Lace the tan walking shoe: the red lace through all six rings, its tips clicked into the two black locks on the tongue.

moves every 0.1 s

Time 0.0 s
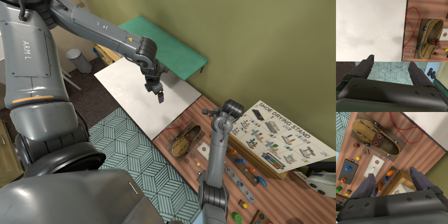C566 R565660300498600502508498600094e540632218 L483643341503600499555498416094e419531336

hold
B497504500
B489514500
B479526500
B471535500
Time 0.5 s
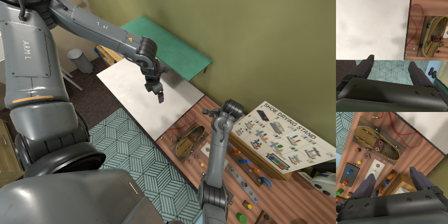C565 R561662304498600502506498600094e537634221 L479644342503600499556498417094e415532336

B468539500
B471537500
B477529500
B486517500
hold
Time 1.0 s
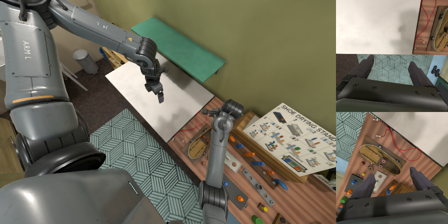C565 R562658301498600502506498600094e539629218 L480640340503600499556498417094e417528334

hold
hold
hold
hold
hold
R502500500501495498500 L497500503500501500500
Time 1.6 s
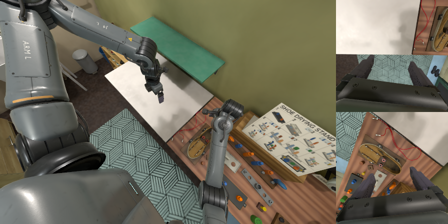C565 R563658301498600502506498600094e539630218 L481640340503600499556498417094e417528334

R504500500502489496500 L493500506500503499500
R507501499503480493500 L487500512499505498500
R510501499504471490500 L481500517499507497500
R511501499504466487500 L476501518499510495500
R511501499503463485500 L474504518498512494500
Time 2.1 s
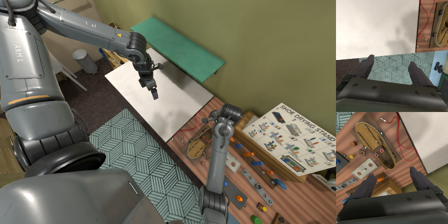C565 R567658300512599510463495593094e540633212 L472640347508600497546494411094e405532332

R510500499502462485500 L472507516498512494500
R509499500502462484500 L472511513498513492500
R507500500501462484500 L475516508497515490500
R506500499500462483500 L478521503497517488500
R506500499500463482500 L485526497497517486500
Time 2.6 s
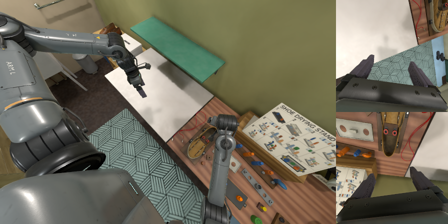C565 R572658300527593526414511549094e542638201 L459646353522597489522484404094e384547326

R504501499499463482500 L492529491497517486500
R502501499499464482500 L499529486498516486500
R501502498499464482500 L506528483498514487500
R500503496499464481500 L512525480498512488500
R499503497499464481500 L517522479498511489500
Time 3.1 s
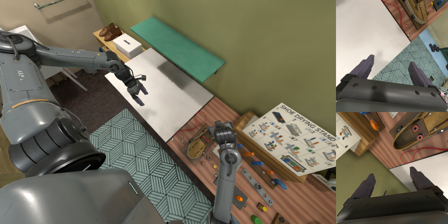C565 R573659299532581548415548477094e547641188 L459663345542587473484478404094e381558325

R497505496499464481500 L520519479499511491500
R496506495499464480500 L522516478499510493500
R496508493498464480500 L524514478499509494500
R495509492498464480500 L525513478499509494500
R494511490499464480500 L525511478499509495500
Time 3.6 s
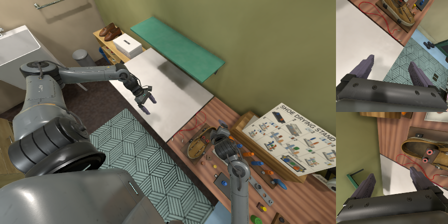C565 R570662296522572565473569433094e562636173 L471672333548579463463480409094e381582323

R494511488499465480500 L526510478499508496500
R494512487498465480500 L526508478499508496500
R493514486498464479500 L526507478499508497500
R494515484499465479500 L526506478499509498500
R494515481500465479500 L526504478499509498500
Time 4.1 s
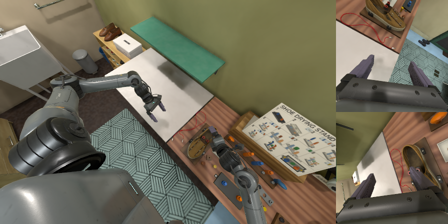C565 R567670288502570572548562438094e576625162 L486676320546575453447481417094e390599323

R493515479500464479500 L526503478500509499500
R493516478500464479500 L526503478500510500500
R494516477501465479500 L526502478500511500500e531514507
R495515476503465480500 L526502478500511500500e532506511
R494514476503466481500 L525501479501512502500e536501513
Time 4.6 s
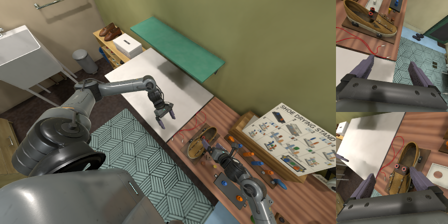C565 R563679275482572568594532491094e583616154 L500678308537574444432481429094e407608326

R495513477504468482500 L525500478502513503500e541499513
R496512479504472485500 L524500479502515503500e546497512
R496510479504475487500 L523502479503518503500e553494512
R496507482505477489500 L524503481505523503500e562488511
R497507484504480490500 L523506484506527502500e568481508
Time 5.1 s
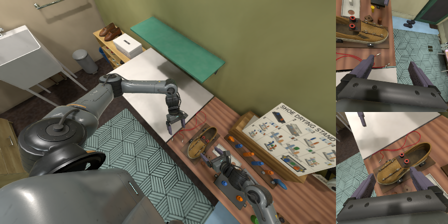C565 R560685263469573560590503542094e586611150 L514679296513579440413480455094e435605332

R498505486504483491500 L522510488504529498500e565478503
R497504488504485493500 L519514492502529494500e557478498
R498504491503489495500 L515514493500522492500e541481497
R498503494502493497500 L512511492498515492500e530477499
R498502495502494498500 L509511491497513493500e529471499
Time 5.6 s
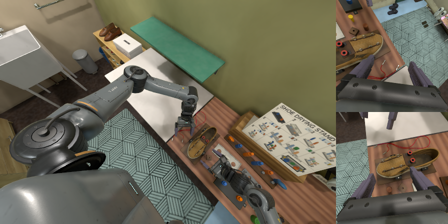C565 R560687258464574557577490562094e587608148 L523685291495581442401490495094e463593332

R499501495501495498500 L508509493497511494500e526473497
R500501496501496498500 L505507494497508495500e519481497
R499501498501497499500 L502505496498505496500e511489498
hold
hold
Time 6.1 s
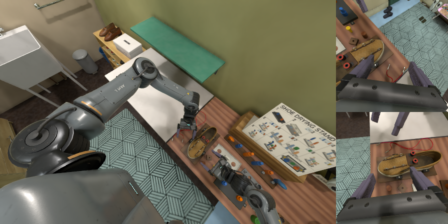C565 R559687256461574556572486568094e587608148 L527688288493579439401500512094e472584331

hold
hold
R499499501500501498460 L501507501499500500460
R497499503501501494460 L501516503498500501460
R494500504501501490460 L501528505497499501460
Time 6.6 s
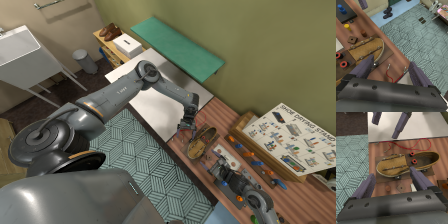C565 R558687257467575557572481567086e587608148 L527693289492577437401500511094e474586329

R491500506502502487500 L502538508496499500500
R489499507502503485460 L501544510495499500500
R490499507502503485460 L502544510495499500460
R492498506502502488464 L502535508496499500460
R494499503501502491500 L501524505497499500468
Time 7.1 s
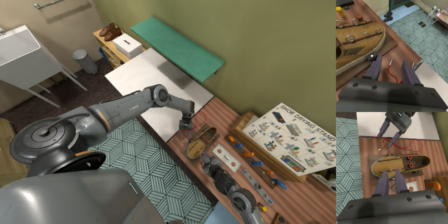C565 R553687260487579560567463564021e585611148 L528713293493571430401500510054e483602315

R498499502 L501513503e503513488
Le500502499
L501500501
hold
hold
hold
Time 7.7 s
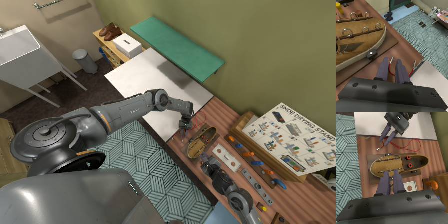C565 R553687261491579560567460563014e584612148 L528716294493571430400500510022e484606312

hold
L500504498
L499508496
L499513491
L499517489
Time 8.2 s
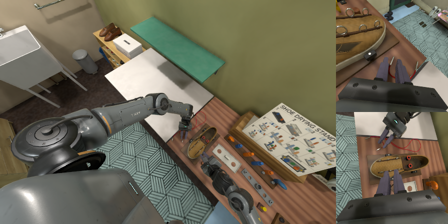C565 R553687261491579560567460563014e584612148 L528720292493571430400500510022e484609309

L500516490
L500511493
L499505498
L500502500
L500501500
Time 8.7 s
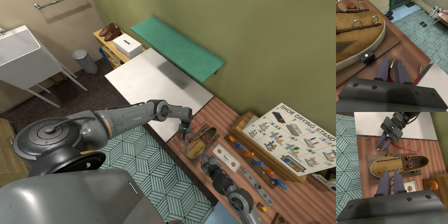C565 R553687261491579560567460563014e584612148 L528725289493571429400500510022e485614304

hold
hold
L500501500500500500478
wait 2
R500500500500500499500
hold
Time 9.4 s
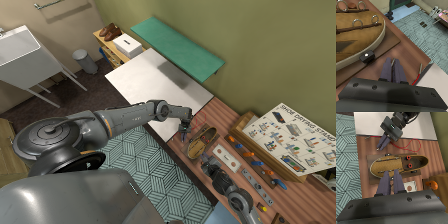C565 R553687261492579560566459563014e584612148 L527725289494570429400500509006e484614304

R499500500 L500501499
R500500500 L501500499
R499501500 L500494499
R498503500499500499500 L500485499
R497505502498501498500 L500471502
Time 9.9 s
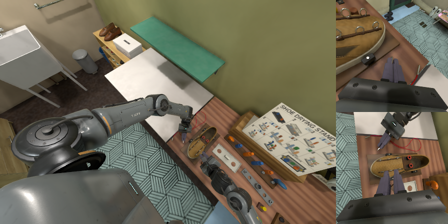C565 R552687261493580560566459563014e584613149 L528720289493571430400500509005e484610308

R496506503497501497500 L500460501
R495507502496502496500 L500460500500498500500
R495508501496502496500 L500467498499495500500
R494508501497501497500 L500480495498490499500
R495508502497501497500 L502492494499486498500
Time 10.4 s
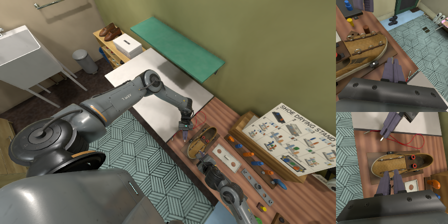C565 R549692262499584554565459564014e583616154 L528703287502570429400501498005e476594325

R494508502496502496500 L501500493499484497500
R494508502496502496500 L502501494498483497500
R494508502496502496500 L502502494498482497500
R495508502496502496500 L503502494499482497500
R494508502497501497500 L502502494499483497500
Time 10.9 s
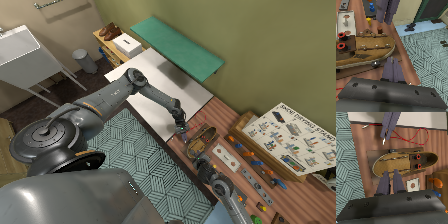C565 R547696263507587548565459564014e580621160 L529704284526568432405506469005e458598332

R495508502497501497500 L502501493499483497500
R495509501496502496500e498504516 L502502492499482497500
R494509502496502496500e499502518 L502502494498483497500
R495508503496502496500e498503517 L502502494498484497500
R495508502496501497500e497503516 L503503493499485497500
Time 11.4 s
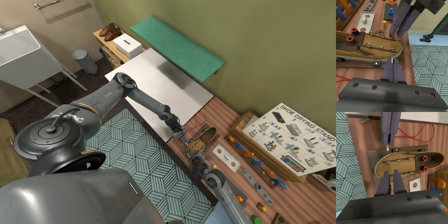C565 R543701264515590541564459565014e578623169 L530705280553564444422509438005e443605332

R495507502497501497500e497503515 L506507491497491496500
R496506501497502497500e497503513 L509510491496497495500
R497504501498501498500 L508509492497500496500
R498502501499500499500 L505506495498501498500
hold
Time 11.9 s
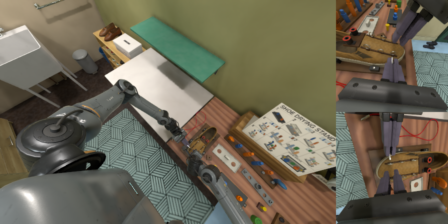C565 R541703265519591538563459566014e577625174 L534709277559558443426510434005e442612328

L501501499
R500500500
hold
hold
hold
R501504502499501499500 L503499496497501498500
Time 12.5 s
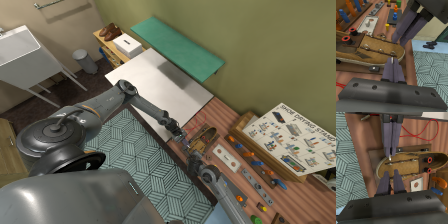C565 R541703265519591538563459566014e577625174 L534709276559558443426510434005e443612328

R501508504498501498500 L506497493494502496500
R501512506497502497500e496502516 L508497491494503494500
R502514506497502497500e497499521 L508497491494503494500
R502510505498501498500 L506498493496502496500
R501505502499501499500
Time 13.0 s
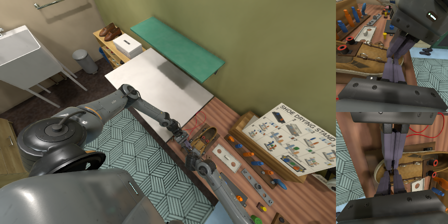C565 R542709267524591533563459566014e575625182 L538708272561546435424511436005e445616324

hold
hold
R500500500500500500486
R500500500
hold
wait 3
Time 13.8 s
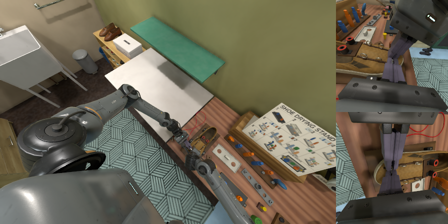C565 R542710268524591533563459566004e574626182 L538708272561546435424511436005e445616324

L500500500500500500510
L500500500500500500509
hold
hold
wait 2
L500499500
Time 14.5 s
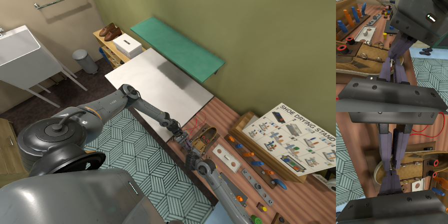C565 R542710268524591533563459566004e574626182 L538708272561546435424510436014e445616324

R501499499499500498500 L497497501
R502497497497501496500 L495494503
R503494494494503494500 L492490505502499503500
R506492489491503491500 L492487505505498505500
R508490487492503491500 L495489502508497507500
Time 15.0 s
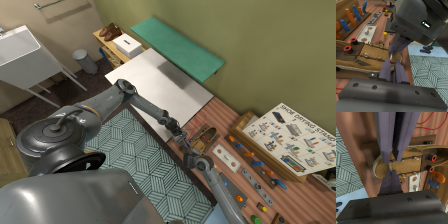C565 R544707264535591523561459568004e569630183 L534703274559553439425510435014e442611328

R509490487495502494500 L498492498510497509500
R507492491500499500500 L501494496511497510500
R504496497505497505500 L503496497511497511500
R502497500508495509500 L505496496511497511500
R501498500510494512500 L504496496511497510500
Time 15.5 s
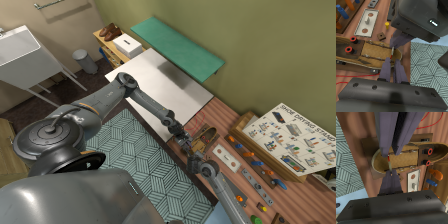C565 R547704261531591528561459568004e574627178 L535701272551573454427509433014e446605332

R501498499511494513500 L503497496511497510500
R500497500510494512500 L503497496510497509500
R500497500508496508500 L503497498507497506500
R500498501505497505500 L501498499505498504500
hold
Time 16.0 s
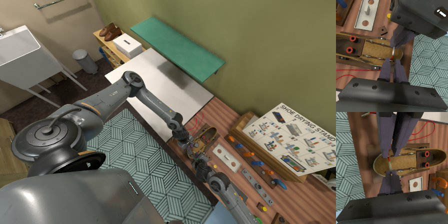C565 R547702261511589544562459567004e584616169 L537699271542586470429510430014e454602331

hold
hold
hold
hold
hold
L504505497
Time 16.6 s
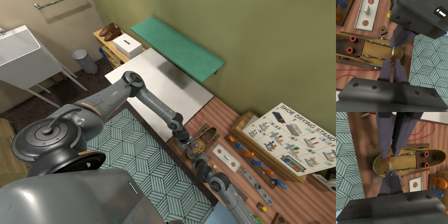C565 R547702261511589544562459567004e584616169 L537699271542586470429510430014e455602331

L508510493
L509511491
L508510493
L505506496
hold
